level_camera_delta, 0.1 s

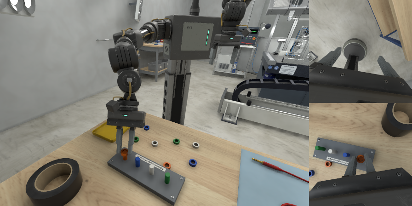R -84 336 338, -4 87 -48, -100 1 10, 24. L 338 134 733, 0 100 0, -97 0 -25, 110. Camera 390, 1 45 89, 100 -3 0

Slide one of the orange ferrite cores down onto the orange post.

R500502501500500500491 L500500500
